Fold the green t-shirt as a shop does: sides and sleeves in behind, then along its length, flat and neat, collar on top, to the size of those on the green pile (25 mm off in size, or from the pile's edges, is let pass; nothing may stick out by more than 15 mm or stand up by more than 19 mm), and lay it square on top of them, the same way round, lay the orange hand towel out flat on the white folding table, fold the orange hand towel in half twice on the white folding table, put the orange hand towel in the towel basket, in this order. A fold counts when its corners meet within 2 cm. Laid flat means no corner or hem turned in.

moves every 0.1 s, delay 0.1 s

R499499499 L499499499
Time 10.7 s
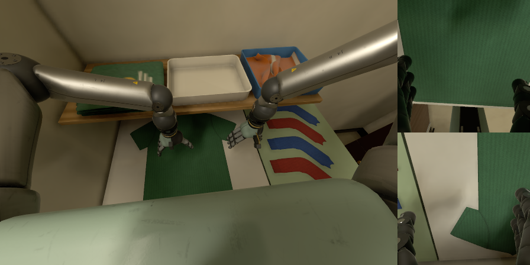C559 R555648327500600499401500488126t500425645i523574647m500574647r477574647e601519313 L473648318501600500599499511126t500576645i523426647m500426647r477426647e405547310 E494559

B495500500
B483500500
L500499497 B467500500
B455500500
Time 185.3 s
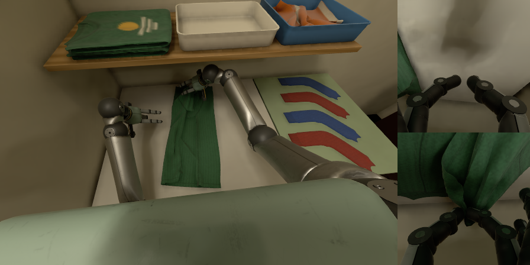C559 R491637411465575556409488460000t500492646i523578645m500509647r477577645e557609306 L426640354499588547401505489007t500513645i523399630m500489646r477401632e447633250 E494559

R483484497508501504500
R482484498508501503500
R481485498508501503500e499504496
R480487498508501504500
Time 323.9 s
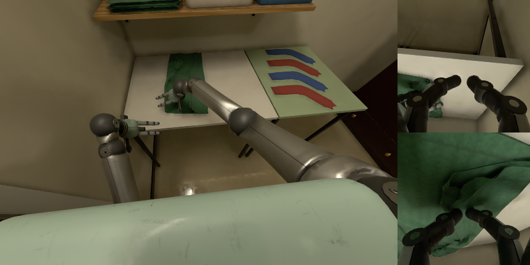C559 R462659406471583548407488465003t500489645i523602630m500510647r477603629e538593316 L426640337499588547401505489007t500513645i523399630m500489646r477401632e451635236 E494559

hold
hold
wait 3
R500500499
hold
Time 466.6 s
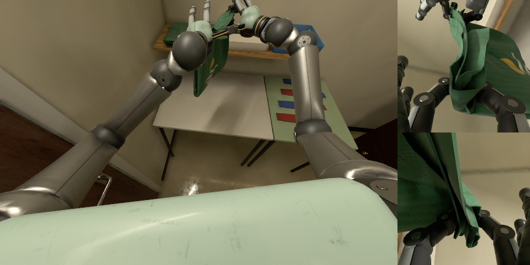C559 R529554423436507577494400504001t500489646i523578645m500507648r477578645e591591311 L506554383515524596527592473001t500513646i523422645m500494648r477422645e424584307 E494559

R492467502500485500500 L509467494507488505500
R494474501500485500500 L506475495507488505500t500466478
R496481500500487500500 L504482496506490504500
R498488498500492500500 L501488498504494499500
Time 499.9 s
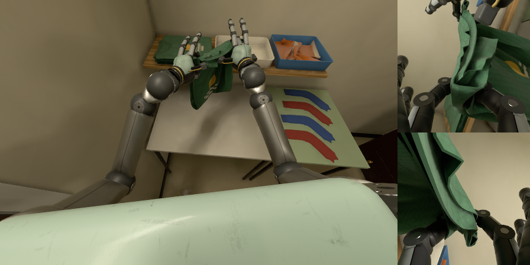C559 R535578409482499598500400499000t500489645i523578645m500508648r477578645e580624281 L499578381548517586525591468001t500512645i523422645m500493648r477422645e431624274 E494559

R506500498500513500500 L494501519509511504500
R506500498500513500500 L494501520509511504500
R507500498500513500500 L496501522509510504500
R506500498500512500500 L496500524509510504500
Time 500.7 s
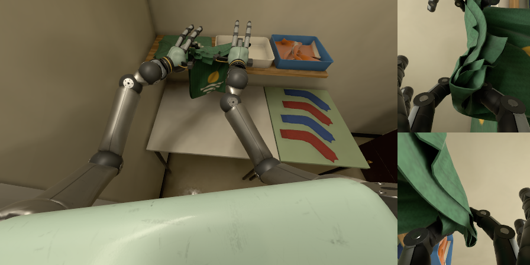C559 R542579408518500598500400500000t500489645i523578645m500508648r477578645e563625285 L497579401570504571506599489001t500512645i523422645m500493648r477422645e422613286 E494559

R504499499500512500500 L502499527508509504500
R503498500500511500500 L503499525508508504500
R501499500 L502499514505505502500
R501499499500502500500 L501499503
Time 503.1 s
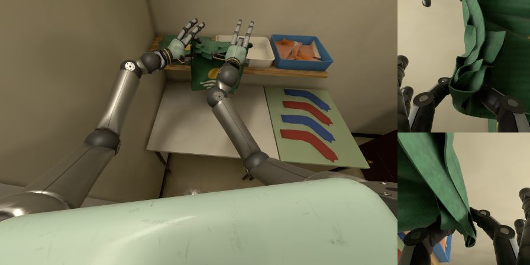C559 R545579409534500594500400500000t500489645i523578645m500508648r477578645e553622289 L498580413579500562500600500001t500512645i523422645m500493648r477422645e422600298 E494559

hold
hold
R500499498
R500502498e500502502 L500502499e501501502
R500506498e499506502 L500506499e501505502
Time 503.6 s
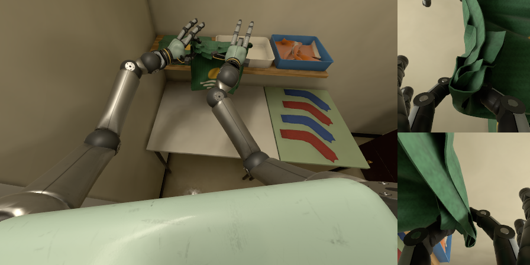C559 R545580409534500594500400500000t500489645i523578645m500508648r477578645e553622289 L498580413579500562500600500001t500512645i523422645m500493648r477422645e422600298 E494559

R500510499e499510502 L500510498e501510502
R500514499e499514502 L500514498e501513502
R500518499e500518502 L500519498e501517502
R501521499e500520501 L500521499e501519502
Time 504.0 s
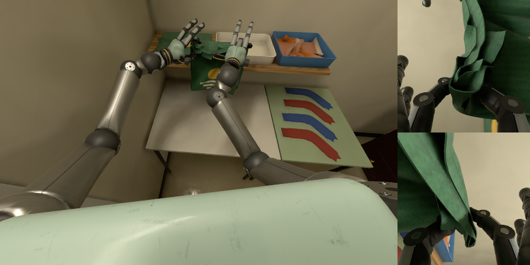C559 R544580409534500594500400500000t500489645i523578645m500508648r477578645e553621289 L498580413579500562500600500001t500512645i523422645m500493648r477422645e422599298 E494559

R501525498e500522499 L500525499e501520501
R500524498e500521499 L501523498e501520501
R500520498e500520501 L501520498e501519501
R500519498e500519502 L500519498e501518502
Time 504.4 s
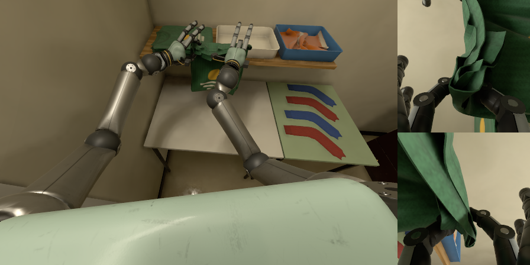C559 R545581409534500594500400500000t500489645i523578645m500508648r477578645e553623288 L498581413579500562500600500001t500512645i523422645m500493648r477422645e423601297 E494559

R500519498e499519502 L500519498e501518502
R500519499e499519502 L500519498e500518502
R500520499e499520502 L500519498e501518502
R501519499e499519502 L500518499e501518502
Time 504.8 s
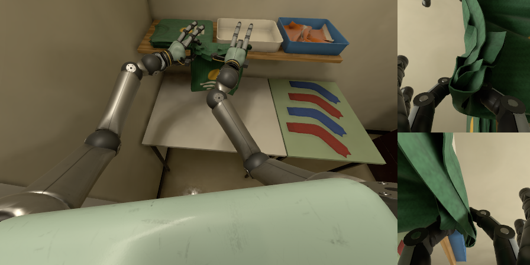C559 R544581409534500594500400500000t500489645i523578645m500508648r477578645e553622289 L498582413579500562500600500001t500512645i523422645m500493648r477422645e422599298 E494559

R501519498e499520501 L500520499e501518502
R500519498e499520502 L500519498e501518502
R500519498e499519502 L500519498e500519502
R500519499e500519502 L500519498e501519502
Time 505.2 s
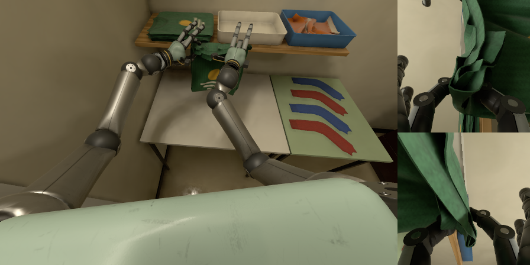C559 R544581409534500594500400500000t500489645i523578645m500508648r477578645e553622288 L498581413579500562500600500001t500512645i523422645m500493648r477422645e423599298 E494559

R500519499e499519502 L500519499e501518502
R500518499e499519502 L501518499e501518502
R500519498e499520502 L500519498e500518502
R500521498e500520501 L500521498e500519501
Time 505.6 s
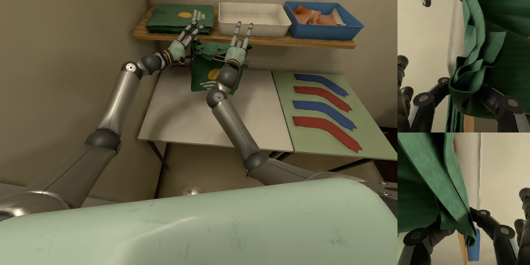C559 R544581409534500594500400500000t500489645i523578645m500508648r477578645e553623289 L498581413579500562500600500001t500512645i523422645m500493648r477422645e422600298 E494559

R500519498e500520501 L500519498e501519502
R501519499e499520502 L500518499e501519502
R501520499e499520502 L500520499e501519502
R500520499e499520501 L500521499e501519501
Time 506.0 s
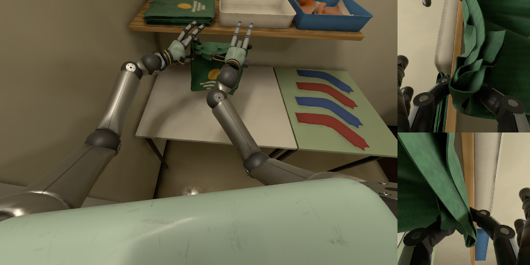C559 R545581409534500594500400500000t500489645i523578645m500508648r477578645e553622289 L498581413579500562500600500001t500512645i523422645m500493648r477422645e423599298 E494559

R500519498e499519501 L500520498e501519501
R500520498e500520501 L500519498e500519501
R500520499e500520502 L500519498e500519502
R500519499e499520502 L500519499e501519502
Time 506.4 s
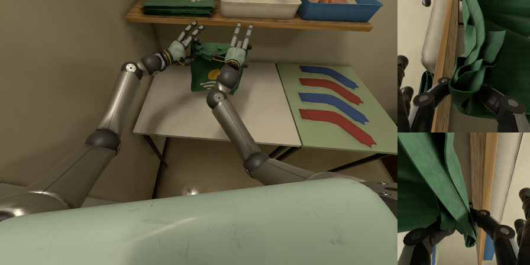C559 R545581409534500594500400500000t500489645i523578645m500508648r477578645e553622289 L498581413579500562500600500001t500512645i523422645m500493648r477422645e423599298 E494559

R500519499e499520502 L500520499e501519502
R500517499e499519502 L501517499e500518502
R501514498e499518504 L500514498e500517503
R501509498e499513503 L500509498e501513503
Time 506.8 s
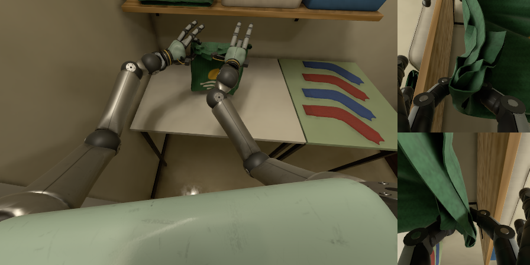C559 R544580409534500594500400500000t500489645i523578645m500508648r477578645e553621289 L498581413579500562500600500001t500512645i523422645m500493648r477422645e422599298 E494559

R500505499e499507502 L500505498e501506502
hold
hold
hold
L500500499
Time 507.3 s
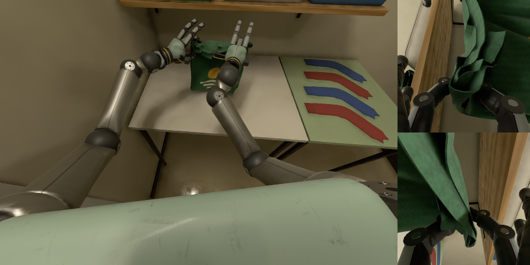C559 R545579409534500594500400500000t500489645i523578645m500508648r477578645e553622290 L498579413579500562500600500001t500512645i523422645m500493648r477422645e422600298 E494559

hold
hold
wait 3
R506499498 L507499498
R513500497 L513500497
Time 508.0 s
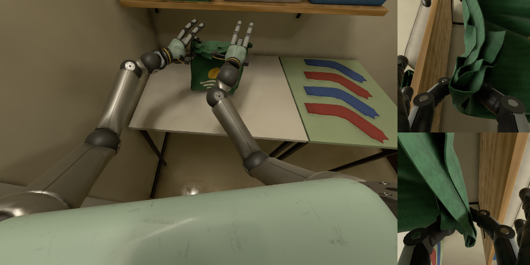C559 R545579409534500594500400500000t500489645i523578645m500508648r477578645e553622290 L498580413579500562500600500001t500512645i523422645m500493648r477422645e422600298 E494559

R517501496 L517501497
R516501496 L516501497501500501500
R515501496 L515501496
R515503496500501500500 L515502496
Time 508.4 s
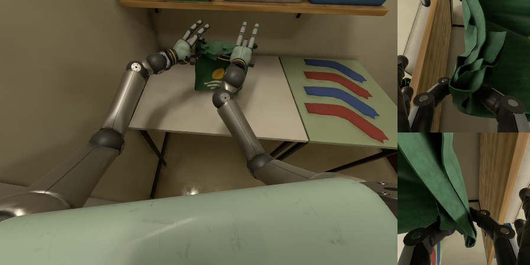C559 R551580408534500594500400500000t500489645i523578645m500508648r477578645e558624287 L505580412579500562500600500001t500512645i523422645m500493648r477422645e426601298 E494559

R516505496 L517505496
R516507496 L516508496
R511511496 L511511495
R505515495 L504514495
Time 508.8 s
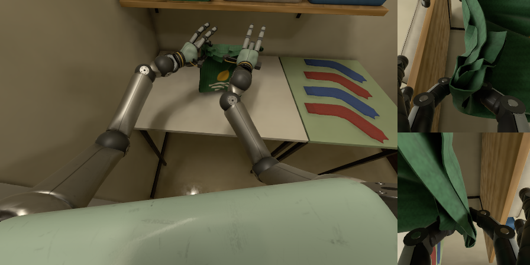C559 R558583407535500594500400500000t500489645i523578645m500508648r477578645e563626284 L512583411579500562500600500001t500512645i523422645m500493648r477422645e430603298 E494559

R500517493 L500517494
R499518492 L499518492
R499517491 L499518490
R499516490e506504489 L499515490
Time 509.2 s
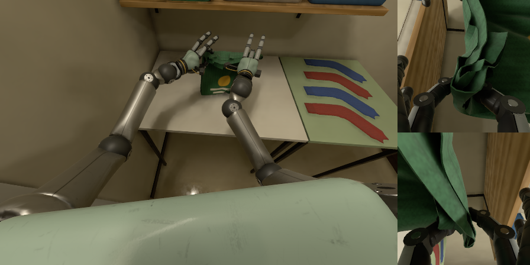C559 R559591404534500594500400500000t500489645i523578645m500508648r477578645e565628278 L513591409579500562500600500001t500512645i523422645m500493648r477422645e430607294 E494559

R499515488 L499515489
R499515487 L499515487
R498515486 L499516485
R498514486 L498515485
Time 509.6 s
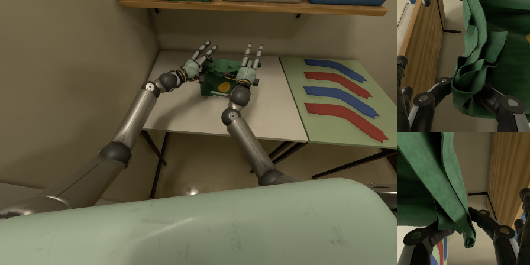C559 R558598400534500594500400500000t500489645i523578645m500508648r477578645e567630272 L512598404579500562500600500001t500512645i523422645m500493648r477422645e429612289 E494559

R498514484 L498514484
R499513483 L498513483
R499512482 L499512482
R498512482 L499511482
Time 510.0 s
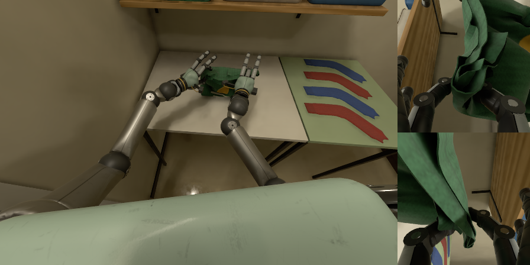C559 R558604394534500594500400500000t500489645i523578645m500507648r477578645e568632267 L512604398579500562500600500001t500512645i523422645m500493648r477422645e427616284 E494559

R498511482 L498510482
R498509481 L498510481
R498508481 L498509480
R498508481 L498507480
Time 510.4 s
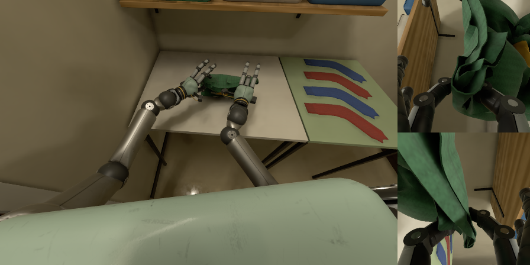C559 R557609386534500594500400500000t500489645i523578645m500507648r477578645e569634259 L511609391579500562500600500001t500512645i523422645m500493648r477422645e425621277 E494559

R499507481 L498506481
R498506481 L498506481
R498505481e505501487 L499506481
R498504480 L499504481
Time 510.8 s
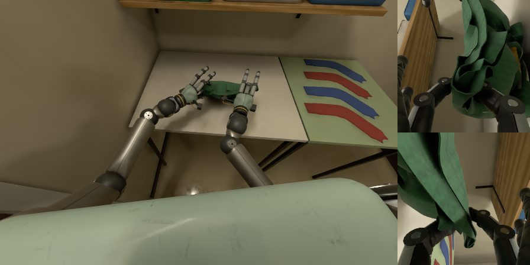C559 R556613378534500594500400500000t500489645i523578645m500507648r477578645e571635250 L510613382579500562500600500001t500512645i523422645m500493648r477422645e423625268 E494559

R499503480 L498503480
R498503482 L498503481
R499502489 L499502488
R500500496
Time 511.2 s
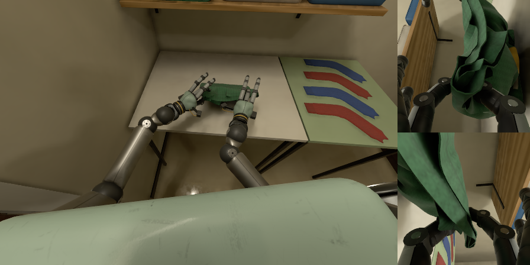C559 R555614370534500594500400500000t500489645i523578645m500507648r477578645e572635245 L509614375579500562500600500001t500512645i523422645m500493648r477422645e421628262 E494559

hold
hold
hold
hold
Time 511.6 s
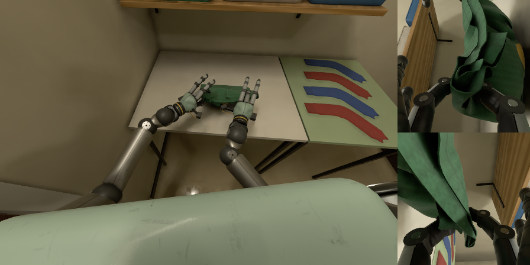C559 R555614370534500594500400500000t500489645i523578645m500507648r477578645e572635245 L509615374579500562500600500001t500512645i523422645m500493648r477422645e421628262 E494559

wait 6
R499499500 L499499500 B499500500
R499499501 L499499501 B497499500
R499499502 L499499502 B496499501
R499498503 L499498503 B495499501
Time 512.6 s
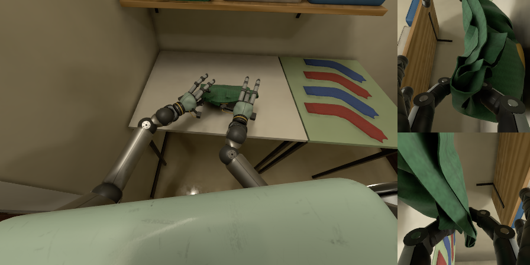C559 R555615370534500594500400500000t500489645i523578645m500507648r477578645e572635245 L509615375579500562500600500001t500512645i523422645m500493648r477422645e421628262 E494559

R498499505 L498499505 B494498501
R498499506 L498499506 B493497501
R499499506 L499499507 B492497501
R498499507 L498499508 B491497501
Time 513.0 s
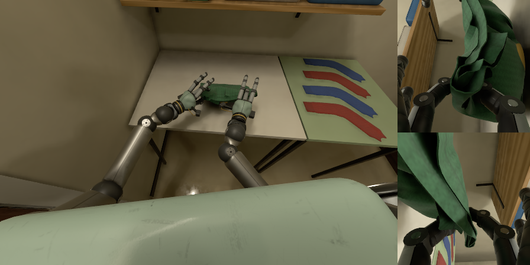C559 R554614373534500594500400500000t500489645i523578645m500507648r477578645e570635247 L509615377579500562500600500001t500512645i523422645m500493648r477422645e421627264 E494559

R497499508 L497499508 B490497502
R497499509500501500500 L496499510 B489497502
R497499509 L497498511500501500500 B488497502
R497499510 L497499511 B487496502
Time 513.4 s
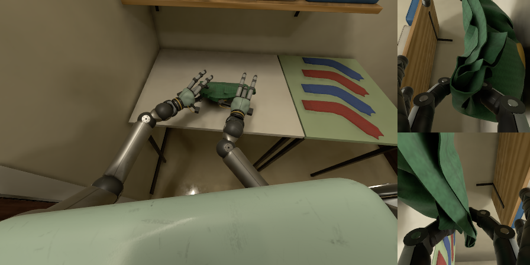C559 R553614377535500594500400500000t500489645i523578645m500507648r477578645e568635251 L507615382579500562500600500001t500512645i523422645m500493648r477422645e421625268 E494559

R496499511 L496499512 B486496502
R496499512 L497499512 B486496502
R496498512 L496498513 B485495502
R496499512500501500500 L496500513 B485495502
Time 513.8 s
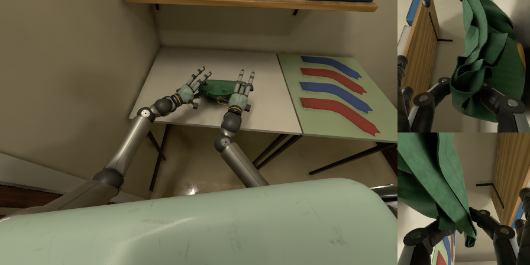C559 R552614383535500594500400500000t500489645i523578645m500508648r477578645e565635256 L506615388579500561500600500001t500512645i523422645m500493648r477422645e422622274 E494559

R497499513 L496499513500501500500 B485495502
R496499513 L496499514 B484495502
R496499514 L496499515 B484495503
R496499513 L497498514 B484495503
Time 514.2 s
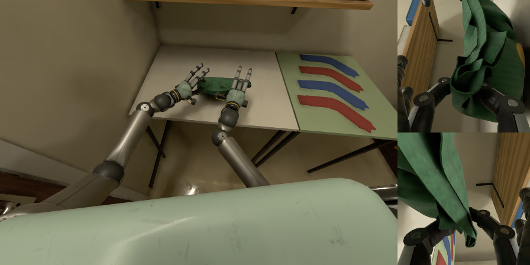C559 R550614388536500593500400500000t500489645i523578645m500508648r477578645e562634261 L504615394580500560500600500001t500512645i523422645m500493648r477422645e422619279 E494559

R496498513 L496498514 B484495502
R496499513500501500500 L496499514 B483495502
R496499514e494496516 L496499514500501501500 B483495503
R496499512 L496498513 B485496503
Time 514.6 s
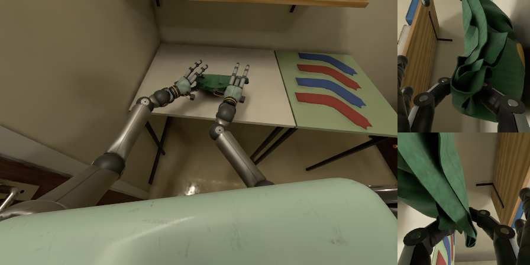C559 R548615395537500593500400500000t500489645i523578645m500508648r477578645e558633266 L503615400580500560500600500001t500512645i523422645m500493648r477422645e423615284 E494559

R497499513 L496499514 B485496502
R497499513 L496500513 B485495502
R497498512 L497498512 B485495502
R497498511 L498498512 B486496502
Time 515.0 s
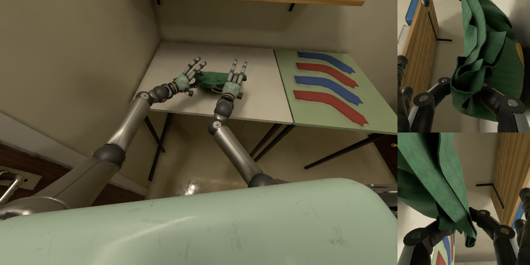C559 R547614401537500593500400500000t500489645i523578645m500508648r477578645e557631271 L501615407581500559500600500001t500512645i523422645m500493648r477422645e424611290 E494559

R497499510500501500500 L497499511 B487496502
R496499510 L496499510500501500500 B488496502
R497499510 L497499510 B488497502
R498499508 L498498509 B490497501
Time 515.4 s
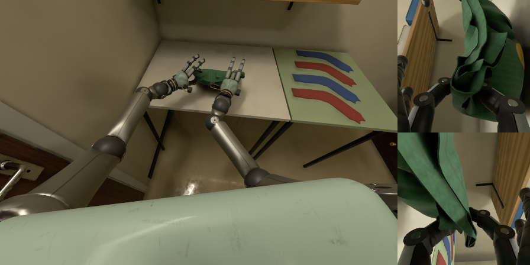C559 R546615406538500592500400500000t500489645i523578645m500508648r477578645e553629276 L500615413581500558500600500001t500512645i523422645m500493648r477422645e426604296 E494559

R498498507 L498498507 B491497501
R498499507 L499499507 B491497502
R499499506 L499500506 B492498501
R499498504 L498498504 B493498501
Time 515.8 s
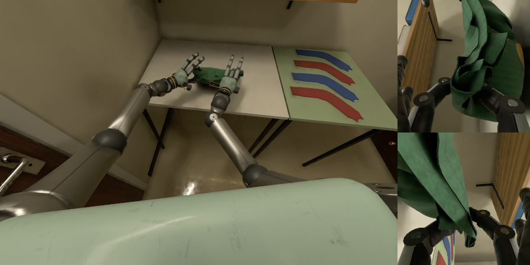C559 R545614409538500592500400500000t500489645i523578645m500508648r477578645e552628278 L499615416581500558500600500001t500512645i523422645m500493648r477422645e427601299 E494559

R499499503 L498499503 B495498501
R499500502 L498498503 B496499501
R500499502 L500498502 B497499500
L500499500
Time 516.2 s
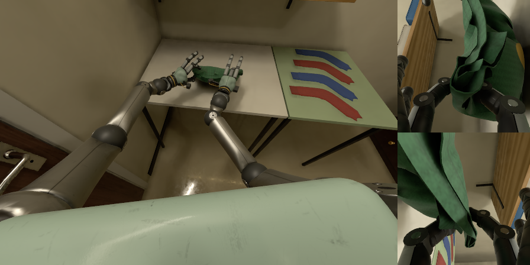C559 R544614411538500592500400500000t500489645i523578645m500508648r477578645e551627280 L499615418581500558500600500001t500512645i523422645m500493648r477422645e428598301 E494559

hold
R500499499
hold
hold
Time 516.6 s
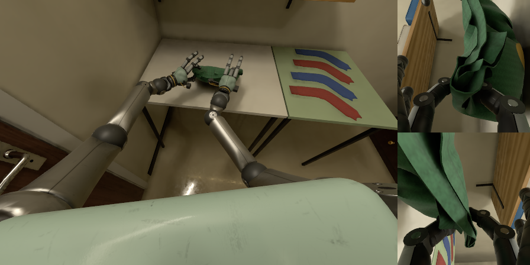C559 R544614411538500592500400500000t500489645i523578645m500508648r477578645e551627280 L499614418581500558500600500001t500512645i523422645m500493648r477422645e428597301 E494559

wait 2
R500504494 L499504493
R499509489 L499509488
R499512487499500500500 L498511486499500500500
R499512486 L498510486
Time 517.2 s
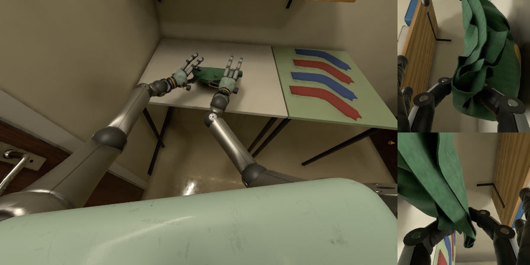C559 R544616409538500592500400500000t500489645i523578645m500508648r477578645e551628278 L498617416581501558499600500001t500512645i523422645m500493648r477422645e427600299 E494559

R499512486 L499512485
R499513485 L499514484500501500500
R498514484499501500500 L498514483
R498515483 L498514482499500500500
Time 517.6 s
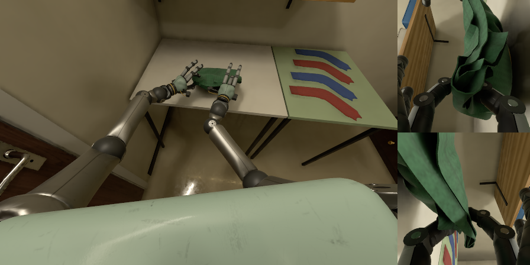C559 R544622404538501592500400501000t500489645i523578645m500508648r477578645e552631273 L498622410581501558500600499001t500512645i523422645m500493648r477422645e425606294 E494559

R498515482499500501500 L498515481499500500500
R498516481 L498515480
R498515481 L497515481499501500500
R498515482499501500500 L497515481
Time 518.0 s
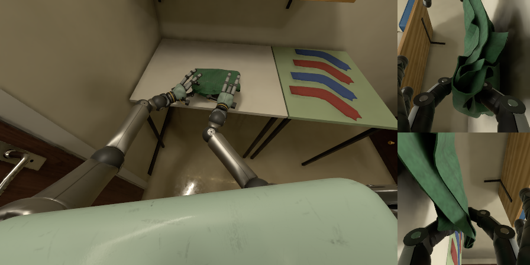C559 R543629396538503592501400503000t500489645i523578645m500507648r477578645e552633266 L497629403581502558500600498001t500512645i523422645m500493648r477422645e423613287 E494559

R498515482498500500500 L498514481499500500500
R497515482498500500500 L498515481498500501500
R498513482 L498513483
R498512483499500500500 L498512483499500500500
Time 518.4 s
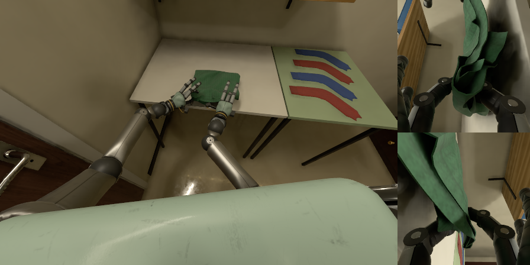C559 R542636389539505592500400505000t500489645i523578645m500507648r477578645e553634259 L496636395582504558499600495001t500512645i523422645m500493648r477422645e420617280 E494559

R499512484498500500500 L499511484498500500500
R499510486498500501500 L499511485
R498510486498500501500e502501493 L498510486499500500500
R498509487 L498509487499500500500
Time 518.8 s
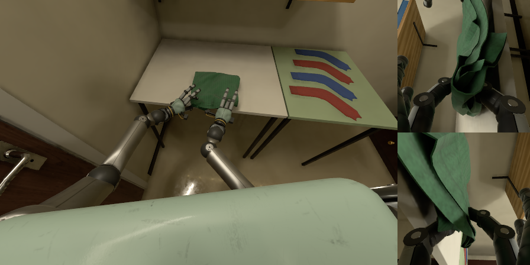C559 R541642382538507592501400507000t500489645i523578645m500507648r477578645e553635254 L495642389582505558499600493001t500512645i523422645m500493648r477422645e419621274 E494559

R499505491 L499505491
hold
hold
hold
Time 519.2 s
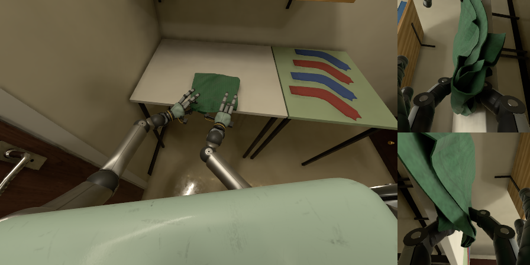C559 R540644379538508592501400508000t500489645i523578645m500507648r477578645e554635252 L494644385581506558499600492001t500512645i523422645m500493648r477422645e418622271 E494559

R501499500
hold
L501499499
R501499499
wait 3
